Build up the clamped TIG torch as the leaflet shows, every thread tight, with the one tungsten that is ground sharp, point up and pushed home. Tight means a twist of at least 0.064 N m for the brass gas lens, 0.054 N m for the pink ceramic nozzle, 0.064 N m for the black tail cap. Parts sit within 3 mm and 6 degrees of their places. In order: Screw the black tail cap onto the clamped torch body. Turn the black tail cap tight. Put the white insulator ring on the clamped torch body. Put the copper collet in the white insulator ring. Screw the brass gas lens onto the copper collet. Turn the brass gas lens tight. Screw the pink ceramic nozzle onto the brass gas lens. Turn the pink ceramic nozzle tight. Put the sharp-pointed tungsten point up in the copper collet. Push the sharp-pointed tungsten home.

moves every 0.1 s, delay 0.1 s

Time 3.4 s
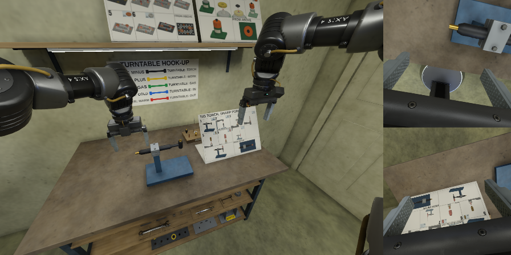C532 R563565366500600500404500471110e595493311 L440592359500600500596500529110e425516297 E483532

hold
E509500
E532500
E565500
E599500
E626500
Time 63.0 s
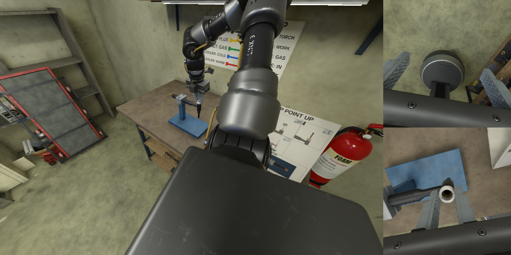C543 R512599405511599513577500436023e546497362 L361588268500600500541500591110e398512216 E434543

hold
hold
R500500500500500500500
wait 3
R500500500500500500510
R500500500500500500509
hold
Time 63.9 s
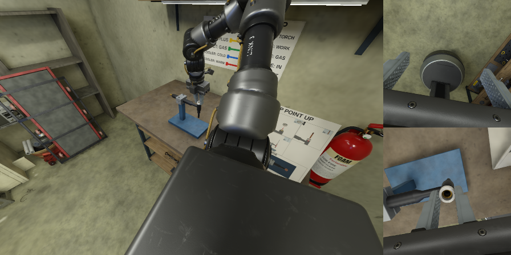C543 R512600405511599513577500436023e546497363 L361588268500600500541500591110e398512217 E434543

hold
R500498500
R503493503
R508487508
R519485518
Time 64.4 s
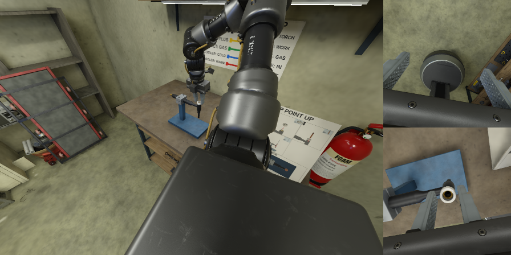C543 R513598406511599513577500436032e546497362 L361588268500600500541500591110e398512216 E434543

R530487528499500501500
R544496535498499502500
R553505539497498503500
R558515539496498503500
R558522537496498503500
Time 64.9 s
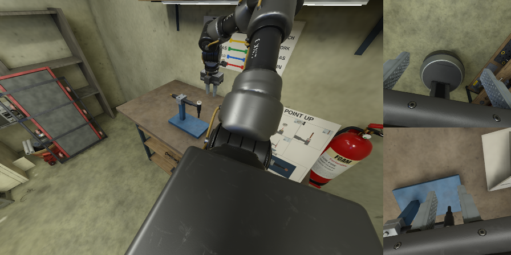C543 R532596421507599510578500438032e552499362 L361588268500600500541500591110e398512217 E434543

R559528532496498503500
R558533526496498503500
R559538518496498503500
R556542509497498502500
R546543499498498502500
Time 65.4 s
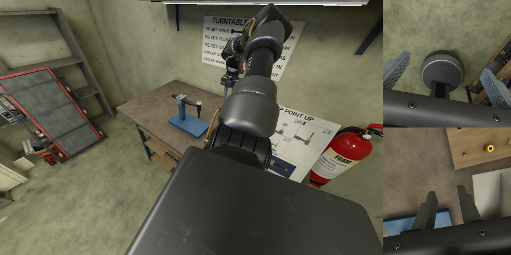C543 R562612434501600502580500440032e558516370 L361588268500600500541500591110e398512216 E434543

R534542493
R518534493
R508526495
R502513498
hold
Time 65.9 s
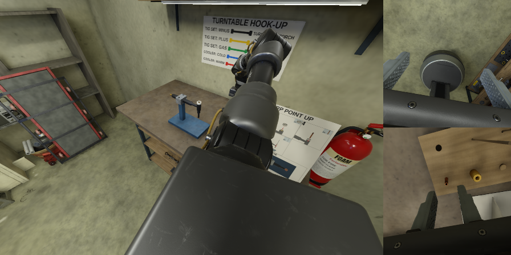C543 R574629432500600500581500442032e564530372 L361588268500600500541500591110e398512216 E434543

R500500500
hold
R500500500500500500485
R500503500
R500510501
R500517501
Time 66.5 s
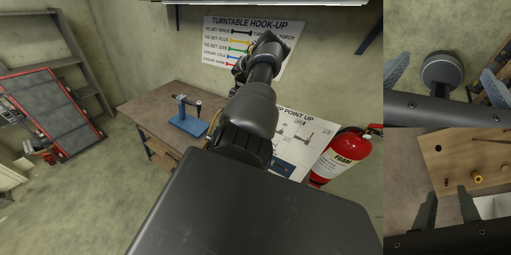C543 R574630433500600500581500442025e564531373 L361588268500600500541500591110e398512217 E434543

R500523501
R500521501
R500514500
R500506500500500500500
hold
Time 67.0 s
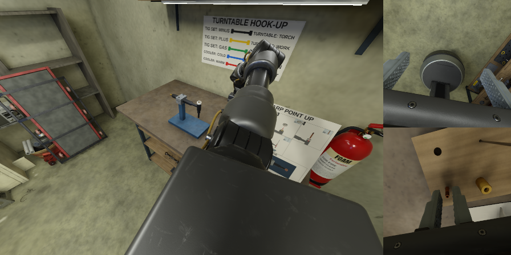C543 R574639433500600500581500442017e564538374 L361588268500600500541500591110e398512216 E434543

hold
hold
R500500500500500500483
hold
hold
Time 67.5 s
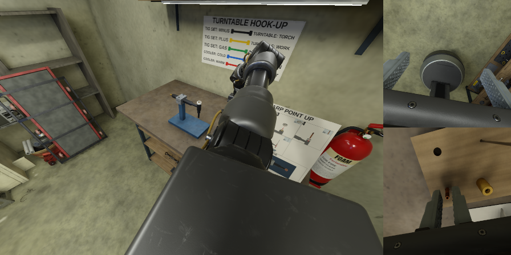C543 R574640433500600500581500442009e564538375 L361588268500600500541500591110e398512216 E434543

hold
hold
R500494499
R500486499
R499473500
R498460500
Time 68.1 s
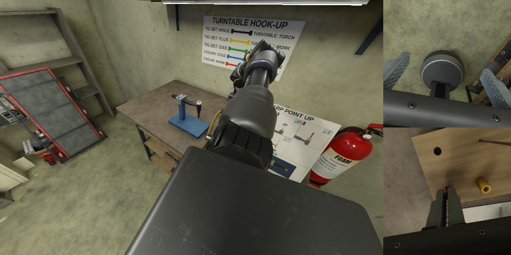C543 R574637433500600500581500442005e564536374 L361588268500600500541500591110e398512216 E434543

R491448500
R481441498499501500500
R468440494
R458443489500502500500
R451450482500502500500
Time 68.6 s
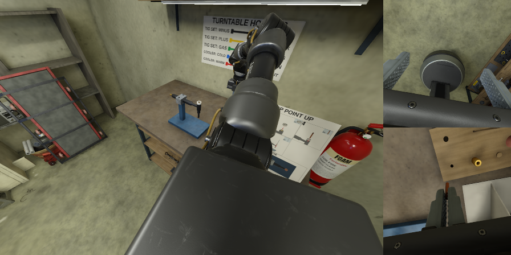C543 R567612432500600500581500441005e561519370 L361588268500600500541500591110e398512216 E434543

R448457475
R444465470499502501500e490464481
R442471467e491469482
R441477465499502501500
R441482465499502500500
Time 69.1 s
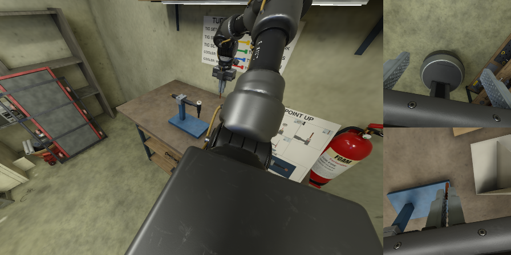C543 R540592420500600500579500438005e556499360 L361588268500600500541500591110e398512217 E434543

R445487468499502500500
R453492474
R465497482
R476502489
R487504494
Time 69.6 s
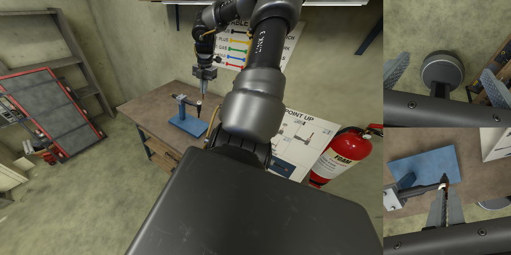C543 R516586406501600500577499437005e551493357 L361588268500600500541500591110e398512217 E434543

hold
R499501499
hold
hold
hold
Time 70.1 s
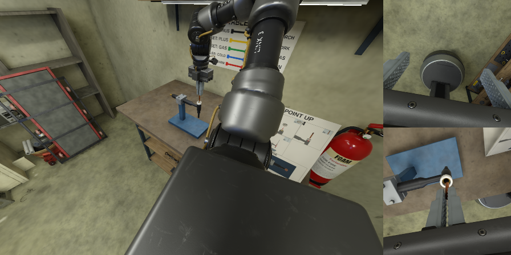C543 R512587405500600500577500437005e550493358 L361588268500600500541500591110e398512216 E434543

R499502501501500501500
R499504501502500501500
R500505500
R500506500
R500506500
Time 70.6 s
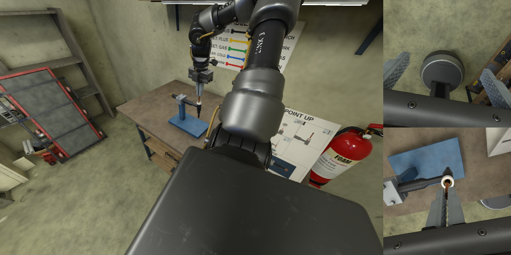C543 R512588405499600501577501437005e551494358 L361588268500600500541500591110e398512216 E434543

R500506500
R500506500
R501506500
R501506499
R500506499
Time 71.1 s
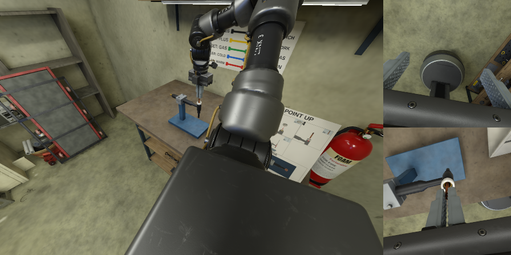C543 R512592405499600501577501437005e551496360 L361588268500600500541500591110e398512216 E434543

R500506500
R500506500
R500506500
R500505500
R500505500
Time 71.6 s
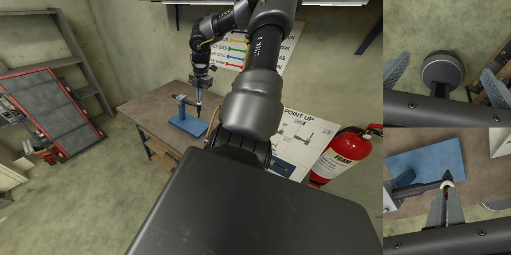C543 R512595405499600501577501437005e552498361 L361588268500600500541500591110e398512216 E434543

R500506500
R500506499
R500504499
hold
R500501500
hold
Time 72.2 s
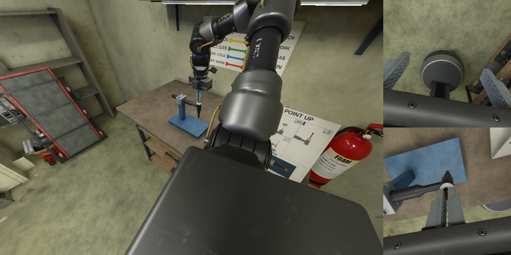C543 R512597405499600502577502437005e552499362 L361588268500600500541500591110e398512217 E434543

hold
R500501500500500500521
hold
hold
hold
hold
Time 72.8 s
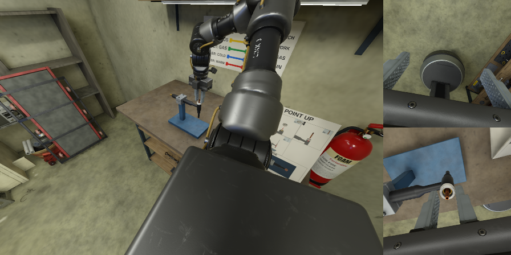C543 R512597405499600501577501437026e552499362 L361588268500600500541500591110e398512216 E434543

hold
R501498500
R504495503
R510493508
R520495515500498500500
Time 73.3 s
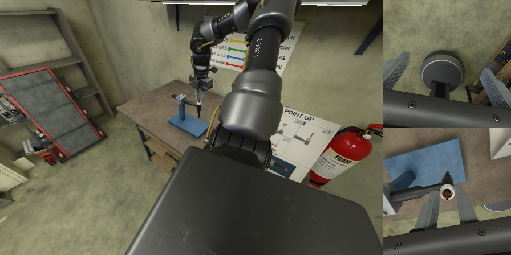C543 R513596406499600501577501437026e552499362 L361588268500600500541500591110e398512216 E434543

R532499521500494500500
R544504527500488500500
R553507530500482500500
R558511531500478500500
R560514530500477499500
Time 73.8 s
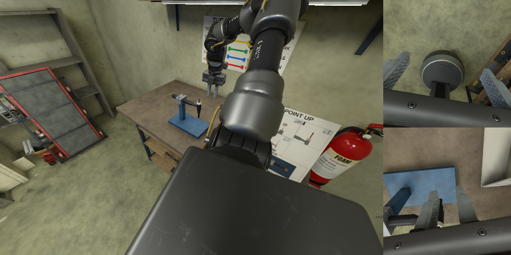C543 R533597418499600501588501453026e556501362 L361588268500600500541500591110e398512216 E434543

R561517528500476499500
R561521524500476499500
R561525519500476499500
R561530511500476499500
R558535501501477499500
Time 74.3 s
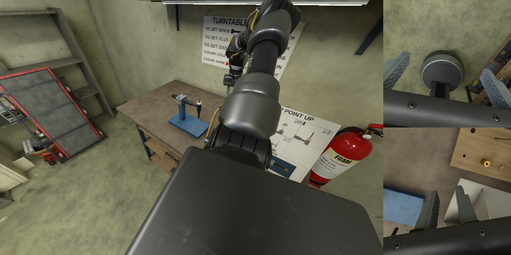C543 R564608430499600499600500492026e558510367 L361588268500600500541500591110e398512216 E434543

R551538492501482500500
R539539485501488500500
R527535484500494500500
R514528489500497499500
R506520495
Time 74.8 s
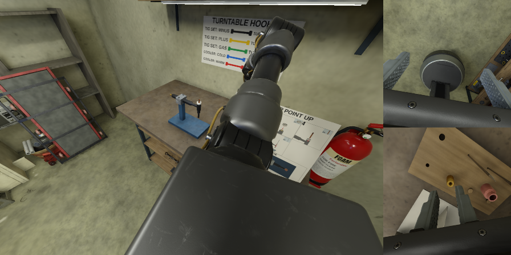C543 R584626425499600500599501516026e567522368 L361588268500600500541500591110e398512217 E434543

R502510498
hold
R500500499
hold
hold
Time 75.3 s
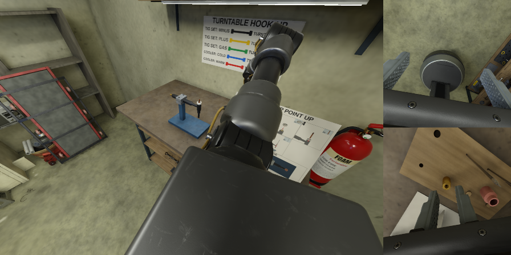C543 R585630425500600500599500517026e568525369 L361588268500600500541500591110e398512216 E434543

R499505500
R499511500500501501500
R500517500
R500520500
R500518500
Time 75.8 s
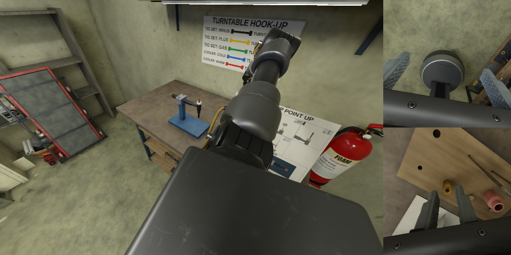C543 R585635425499600500599501516026e569528369 L361588268500600500541500591110e398512216 E434543

R500511500
R500505500
hold
hold
hold
hold
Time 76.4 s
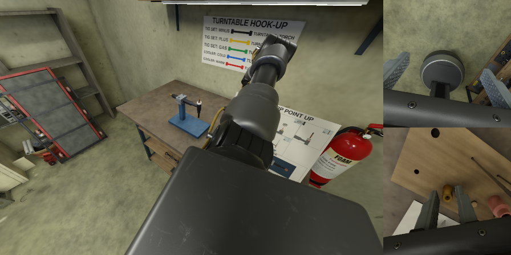C543 R585639425499600500599501516026e569532371 L361588268500600500541500591110e398512216 E434543

R500499500501500500474
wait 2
R500500499
hold
R500494500
R500486500
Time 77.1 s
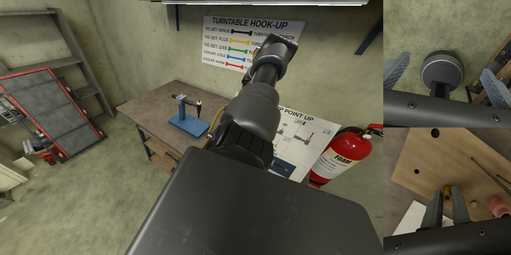C543 R585639425499600501599500516014e569531370 L361588268500600500541500591110e398512216 E434543

R497475502
R492468506
R481462512499497500500
R470459516499494500500
R459458513500489500500
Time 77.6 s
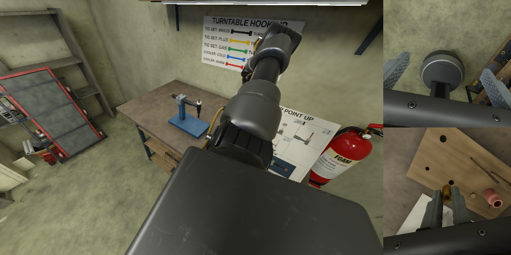C543 R581627427499600501599500517014e566524369 L361588268500600500541500591110e398512217 E434543

R451456507500485500500
R448457495500481500500
R446458485499480500500
R446462477499480500500
R447465472499480501500
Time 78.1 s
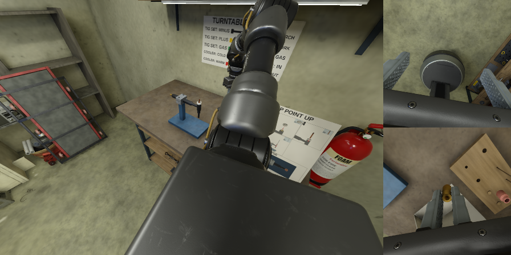C543 R558606428500600500591500542014e553506366 L361588268500600500541500591110e398512216 E434543

R448468469499480501500
R447469467500480501500
R447473468499482500500
R447476469499485500500e493481483
R452482474499490501500e505494492
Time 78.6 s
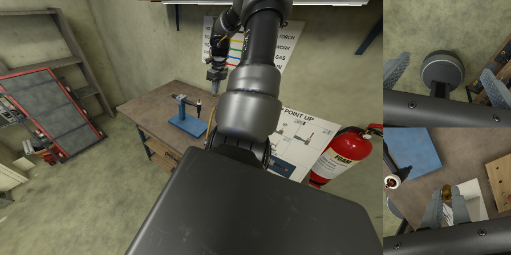C543 R531590414500600500571500570014e543487355 L361588268500600500541500591110e398512217 E434543

R460488481500494501500e510501498
R473497488e505505504
R482503493e503507506
R490504496e502506505
R496502498
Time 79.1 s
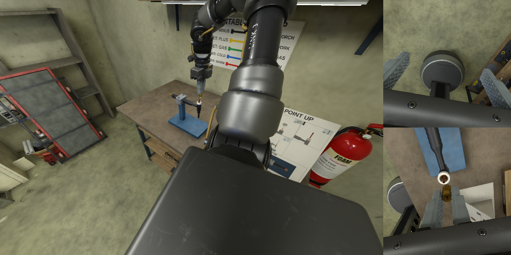C543 R513585405500600500564500577014e544487354 L361588268500600500541500591110e398512216 E434543

hold
hold
hold
hold
R500502501501500501500
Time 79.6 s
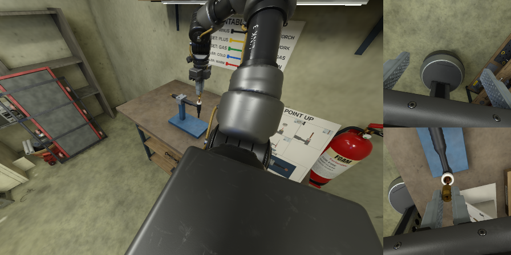C543 R512585404500600500564500577014e545487355 L361588268500600500541500591110e398512217 E434543

R501504501
R501505500
R501506500501500500500
R500506500
R500506500
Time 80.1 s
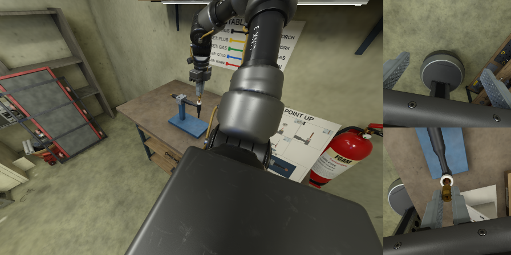C543 R512588405499600501564500577014e546489355 L361588268500600500541500591110e398512216 E434543

R500506499
R500506499
R500506499
R500505500
R500506500
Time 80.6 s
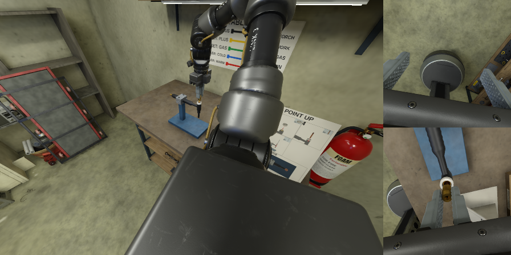C543 R512591405499600501564499577014e546490357 L361588268500600500541500591110e398512216 E434543

R500506500
R500506499
R500505500
R500505500500508500500
R501503499500529500500
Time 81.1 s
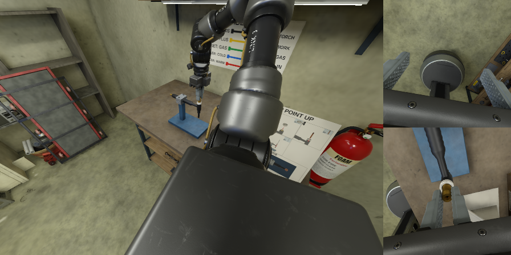C543 R512594405499600502564499577014e547492358 L361588268500600500541500591110e398512216 E434543

R501503499500547500500
R501503499499556500500
R500503499499558500500
R500503499500559500500
R500503499500559500500
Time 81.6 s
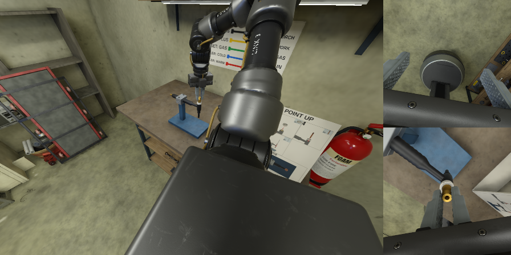C543 R512594405500600502599500514014e550496360 L361588268500600500541500591110e398512217 E434543

R500503499500559500500
R500503499500550500500
R500502499500530500500
hold
hold
